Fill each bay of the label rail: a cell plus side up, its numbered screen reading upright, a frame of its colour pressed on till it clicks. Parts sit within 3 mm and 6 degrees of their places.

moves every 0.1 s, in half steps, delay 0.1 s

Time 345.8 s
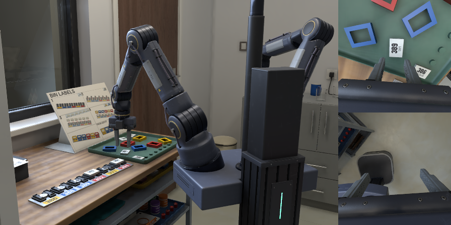C512 R608574656500600500594500535110e641493589 L450616614500600499598500481041e476500566

L509514518
hold
hold
hold
hold
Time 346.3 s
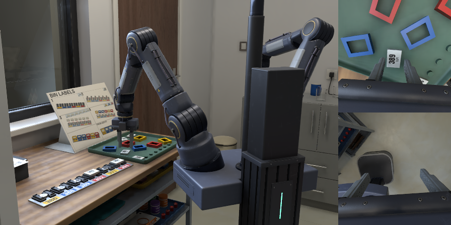C512 R608574656500600500594500535110e641493589 L451619618500600500599500483041e475502571

L499504496
L497512495
L499520496
L500524498
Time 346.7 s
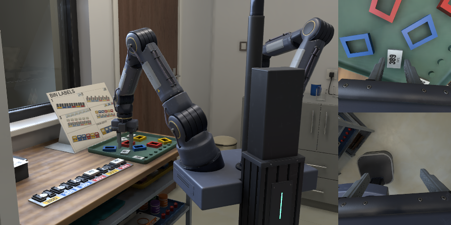C512 R608574656500600500594500535110e641493589 L451620618500600500599500483041e474502572

L500522498
L500514498500498500485
hold
L502500498500500500500
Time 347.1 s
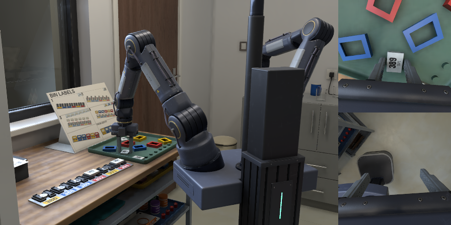C512 R608574656500600500594500535110e641493589 L451625618500600500599500484041e473504575

hold
hold
hold
L500494498
L500476498500500500490
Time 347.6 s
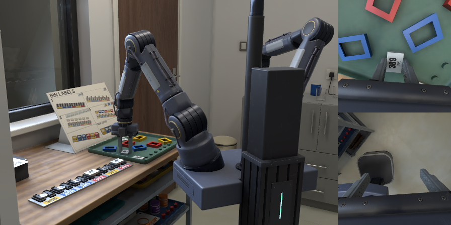C512 R608574656500600500594500535110e641493589 L451625618500600500599500484033e473504575

L499456496
L492450478500504500500
L483456454500508500500
L472474425500510500500
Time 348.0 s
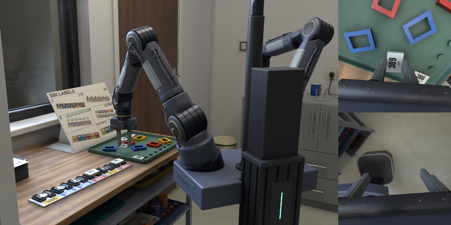C512 R608574656500600500594500535110e641493589 L449616615500600500598500482033e475501569

L462488403500514500500
L459498390500516500500
L457500386500516500500
L457498386498516500500
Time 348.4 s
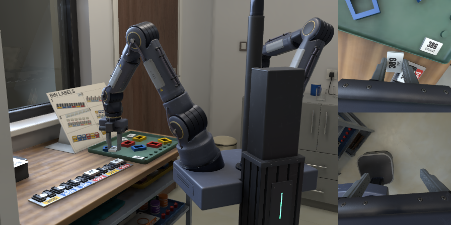C512 R608574656500600500594500535110e641493589 L441614594500600501596500471033e476498556

L456498383498518500500
L456498381500518500500
L456500383500518502500
L457500386500518502500
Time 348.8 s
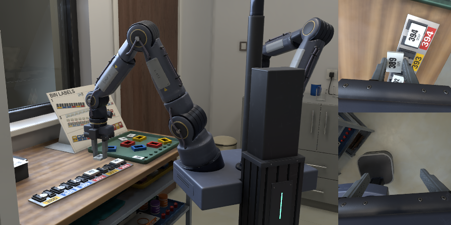C512 R608574656500600500594500535110e641493589 L431614569501600501591500460033e478496547

L456500383500518500500
L460502392498516500500
L465508409498514502500
L474516434500510502500
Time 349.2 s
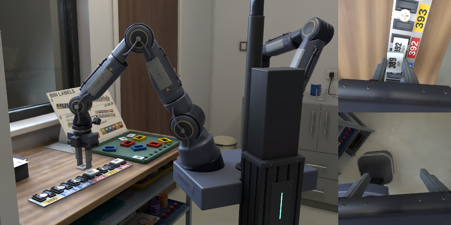C512 R608574656500600500594500535110e641493589 L422614545501600500586500449033e475498544

L485520454500508500500
L492514478
L499504494
hold
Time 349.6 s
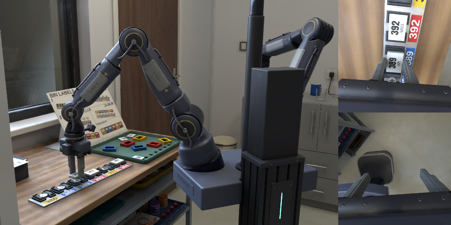C512 R607574656500600500594500535110e641493589 L418618537501600500583500444033e470501544

hold
L500504500
L500512500
L502514498
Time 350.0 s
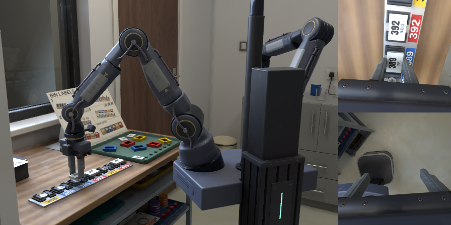C512 R608574656500600500594500535110e641493589 L418619537500600500583500445033e470501544

L502512498500500500510
L502508498500500500508
L500504500
L502504498
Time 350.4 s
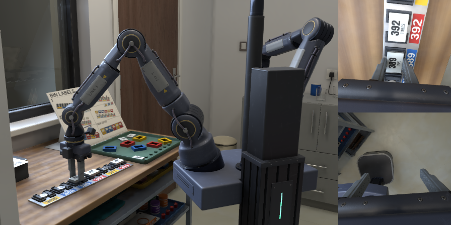C512 R607574656500600500594500535110e641493589 L418621537500600500583500444033e468503544

hold
hold
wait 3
L502480500
L504464503500498500514
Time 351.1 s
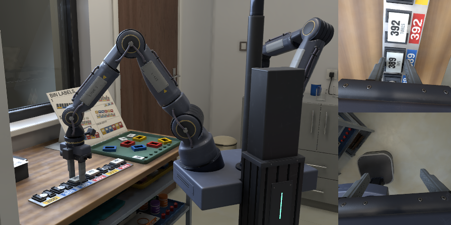C512 R607574656500600500594500535110e641493589 L418622537500600500583500444041e467503544

L513460515
L528468534
L544480556
L555494570500498500500
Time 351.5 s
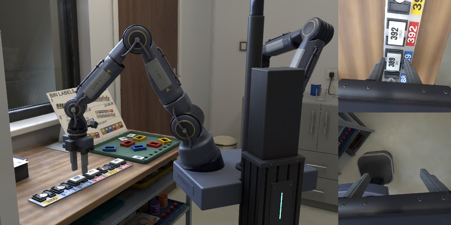C512 R607574656500600500594500535110e641493589 L421614541500600500584500445046e474499543

L564498580
L567498585500498500500
L570498587502496500500
L569500585
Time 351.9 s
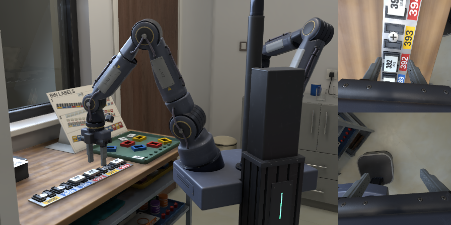C512 R608574656500600500594500535110e641493589 L434614558500600499584500446055e482495543

L566500587500498500500
L566500587500496500500
L568498587
L569500585
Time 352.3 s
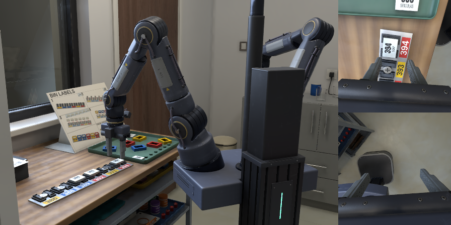C512 R608574656500600500594500535110e641493589 L449614576499600499586500448055e484494543

L562506578500496498500
L555512570
L541520551
L526524532
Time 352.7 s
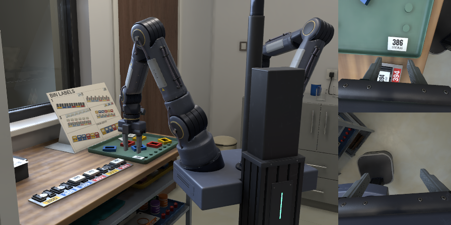C512 R608574656500600500594500535110e641493589 L463615593500600499587500450055e481495549

L514514513
L505504503
hold
hold
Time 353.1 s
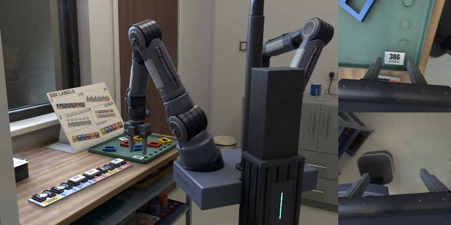C512 R608574656500600500594500535110e641493589 L467618598500600499587500450055e479496554

hold
hold
L498498498
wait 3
L500518498
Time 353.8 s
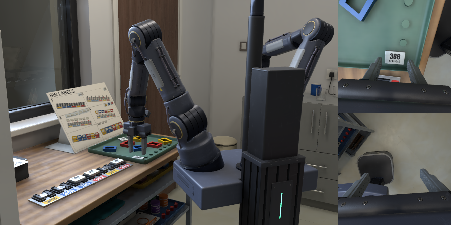C512 R608574656500600500594500535110e641493589 L466618598500600500587500450055e479496554

L500532498
L500528498502498500500
L500516498502498500485
hold
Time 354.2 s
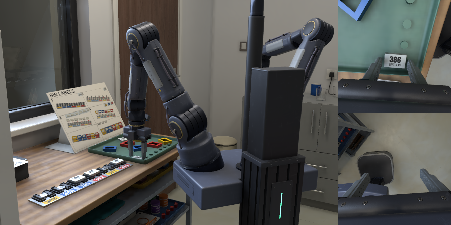C512 R608574656500600500594500535110e641493589 L466623598500600500587500451055e476498558

hold
hold
hold
hold
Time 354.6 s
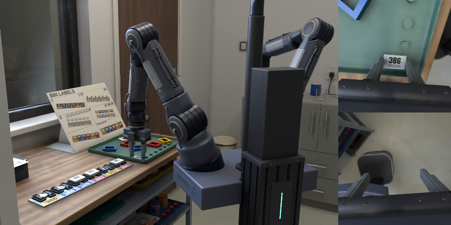C512 R608574656500600500594500535110e641493589 L466624598500600500587500451047e476498559

L500496498
L500476498
L499456496500500500490
L488450479500492500500
L473458460500482500500
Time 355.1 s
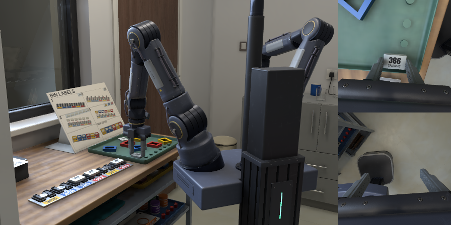C512 R608574656500600500594500535110e641493589 L466619597500600500587500451047e479496554

L456476436500470500500
L441492417500462500500
L433498407500458500500
L430500402498454500500
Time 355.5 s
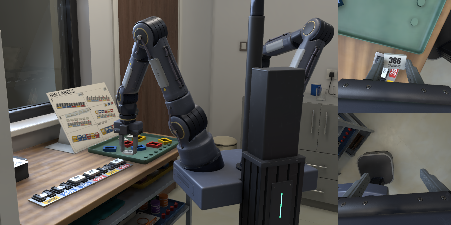C512 R608574656500600500594500535110e641493589 L457614585500600501595500470047e484494544

L428500400498452502500
L428498400500454502500
L428498400500454500500
L428500400498452500500
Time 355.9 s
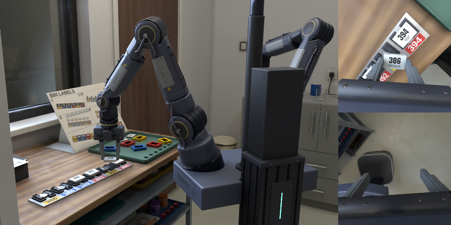C512 R608574656500600500594500535110e641493589 L441614564500600501600500504047e484494542

L428500400498452502500
L430500400500454502500
L428498400500454500500
L430498402500456500500
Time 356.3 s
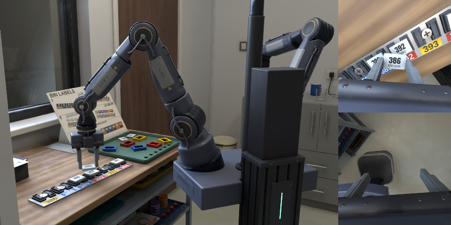C512 R608574656500600500594500535110e641493589 L425614542500600500592500540047e477497544

L430500402500456502500
L431500405500454502500
L436502410498458500500
L446506422498464500500
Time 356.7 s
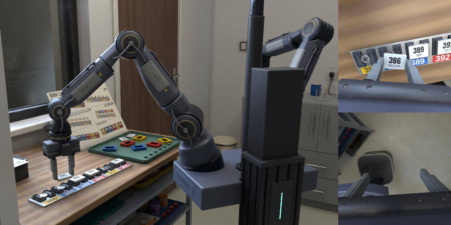C512 R607574656500600500594500535110e641493589 L409614521500600501573500569047e464505544

L459516441500472502500
L475520462500482502500
L489514484
hold
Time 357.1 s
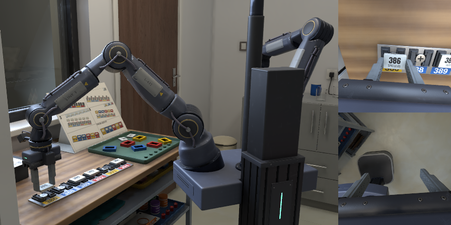C512 R607574656500600500594500535110e641493589 L399617508500600500556500583047e454515542

L502498500500500502500
hold
hold
hold
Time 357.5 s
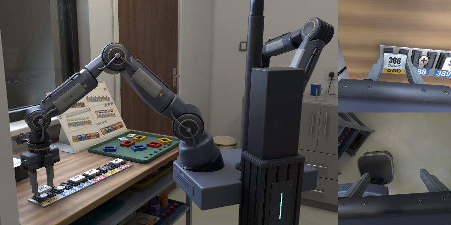C512 R607574656500600500594500535110e641493589 L398618508500600500556500583047e454515541

hold
hold
L504496501
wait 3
L504504501
L506510501
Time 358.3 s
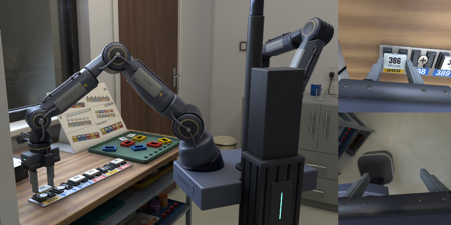C512 R607574656500600500594500535110e641493589 L399618508500600500556500583047e454515542

L504512501
L502510498500500500510
L502508498500500500508
L502504500
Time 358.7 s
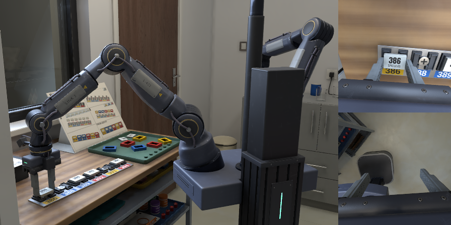C512 R607574656500600500594500535110e641493589 L399620508500600500556500583047e453516541

L502502500
hold
hold
hold
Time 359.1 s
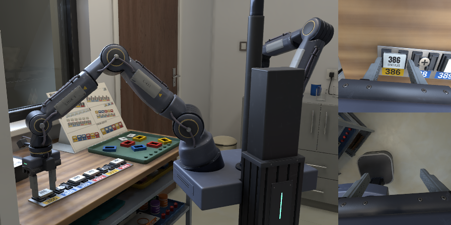C512 R607574656500600500594500535110e641493589 L399621508500600500556500583055e453516541

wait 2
L502484500
L504470503
L508464522
L515468546500498500500
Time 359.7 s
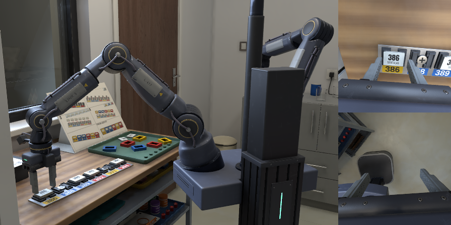C512 R607574656500600500594500535110e641493589 L399617509500600500556500583055e454515542

L524480576500496500500
L528492597500494500500
L532498608500494500500
L534498615500494500500
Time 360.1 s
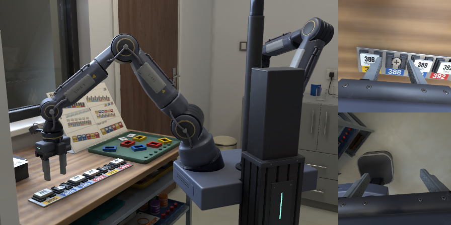C512 R607574656500600500594500535110e641493589 L404614526500600500553500585055e461507547

L535498621502494500500
L535498619502494500500
L536500617500494498500
L535498619500492498500
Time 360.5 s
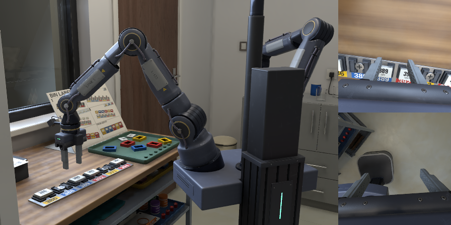C512 R607574656500600500594500535110e641493589 L412614552500600500549500587055e469502552

L536498617500492500500
L534498615500494500500e514496542
L534500615502494500500
L532500616502494500500
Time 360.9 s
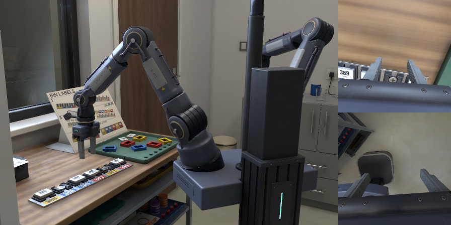C512 R608574656500600500594500535110e641493589 L420614578500600499545501590055e473500560

L534498619500494500500
L534498617500494500500
L534498615502494500500
L536498617502494498500
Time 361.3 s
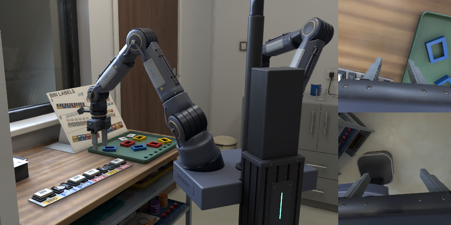C512 R608574656500600500594500535110e641493589 L427614604500600499540501592055e475501571

L534498615502494498500
L534500617500494500500
L535500619500494500500
L535498619502494500500
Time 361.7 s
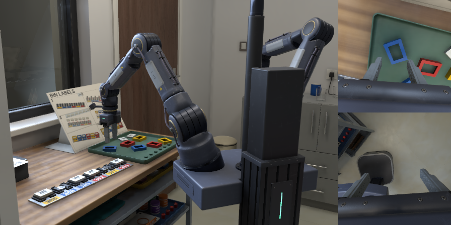C512 R608574656500600500594500535110e641493589 L435614630500600499536501593055e478506585

L532498614502494500500
L534498615502494500500
L534500615502494500500
L532500614500494500500
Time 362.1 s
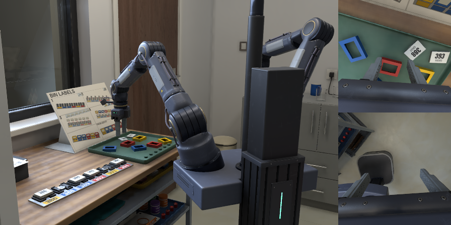C512 R608574656500600500594500535110e641493589 L443614656500600500531500595055e482514600

L532506608500494500500
L528512593502494500500
L520520565
L512522541
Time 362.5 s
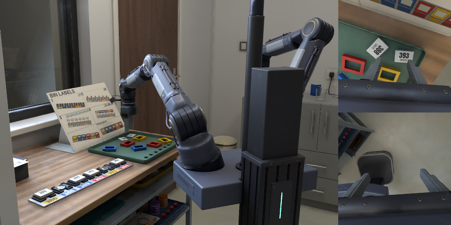C512 R608574656500600500594500535110e641493589 L449616678500600500527500596055e485527614

L504514519
L501504504
hold
hold
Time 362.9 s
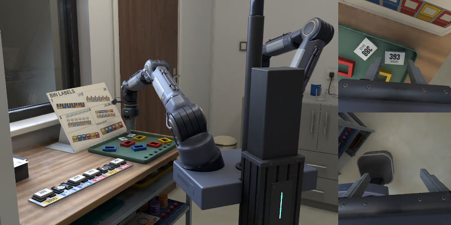C512 R608574656500600500594500535110e641493589 L450618682500600500527500596055e486533617

hold
hold
L499498496
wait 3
L500516498500498500500
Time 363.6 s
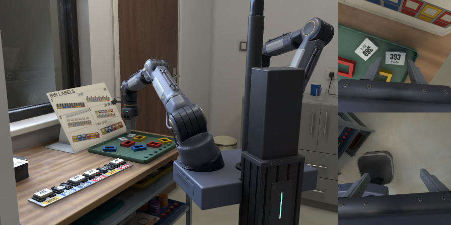C512 R608574656500600500594500535110e641493589 L450618682500600500527500596055e486533617

L500532500
L500528500
L500516498
hold
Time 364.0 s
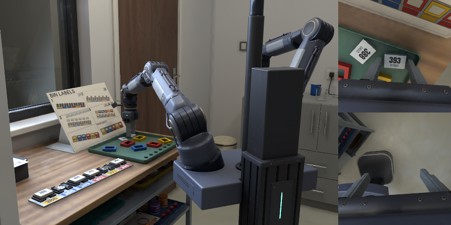C512 R608574656500600500594500535110e641493589 L450623682500600500526500597055e485535618

L500500498
hold
L500498498500500500485
hold
hold
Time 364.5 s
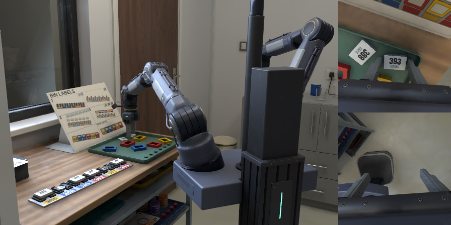C512 R608574656500600500594500535110e641493589 L450624682500600500526500597055e485536618

hold
hold
hold
L500486498
L500464498500500500490
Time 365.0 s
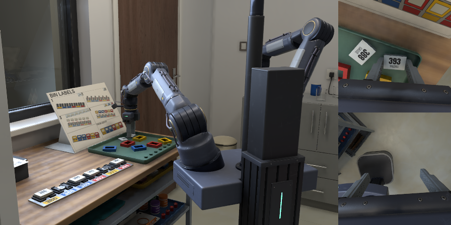C512 R608574656500600500594500535110e641493589 L450624682500600500526500597047e485536618

L500450488
L498452467500502500500
L496464440500504500500
L492482415500506500500
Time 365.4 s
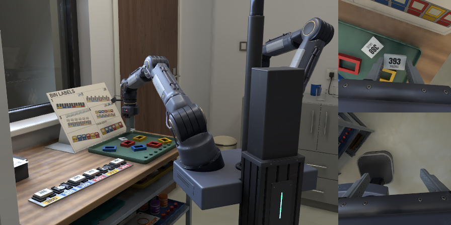C512 R608574656500600500594500535110e641493589 L450615677500600500527500596047e486529615

L490496398500508500500
L489498390500510500500e498440440
L490498388498510500500
L490498388498508500500
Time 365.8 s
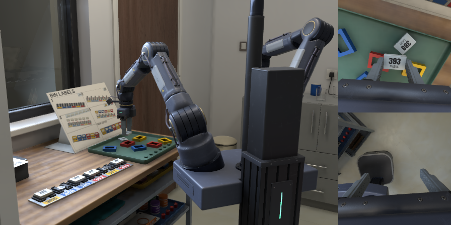C512 R608574656500600500594500535110e641493589 L447614655500600501533499594047e485514602

L488498385500508500500
L490498386500510500500
L490500386498510500500
L490500388498508500500
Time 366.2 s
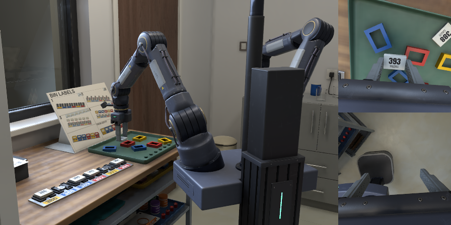C512 R608574656500600500594500535110e641493589 L445614631500600501540499592047e483504587

L488498385498508500500
L488498385500508500500
L490498386500510500500
L490498388498510500500
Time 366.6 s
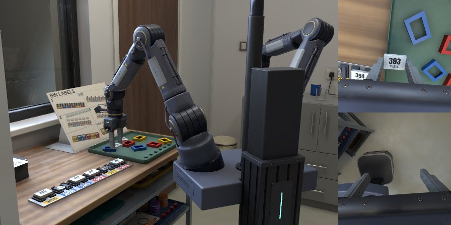C512 R608574656500600500594500535110e641493589 L442614606500600501546499589047e481498571

L490498388498508500500
L490500386500508500500
L491500392500508500500
L491502402498508500500
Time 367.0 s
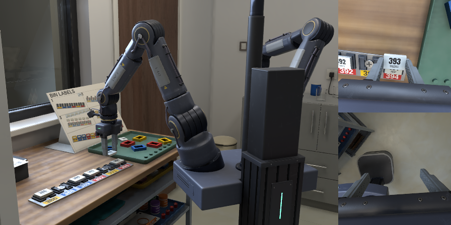C512 R608574656500600500594500535110e641493589 L439614582500600501552499586047e481495556

L493508421498506500500
L495518444500504500500
L498518469
L501510486
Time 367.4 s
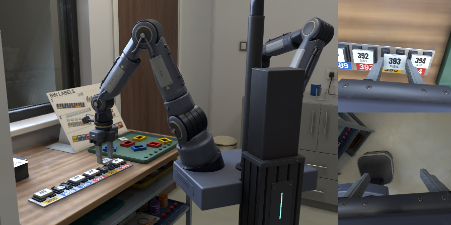C512 R608574656500600500594500535110e641493589 L438617567500600500555499583047e481495550

hold
hold
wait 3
L502500502
hold
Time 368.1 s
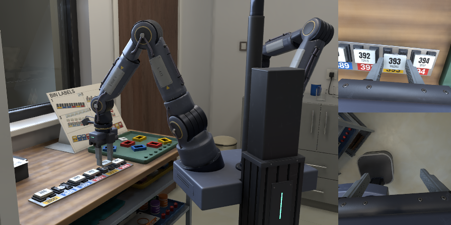C512 R608574656500600500594500535110e641493589 L438617566500600500555500583047e481495551

hold
hold
L500506498
L502512498
L502514498
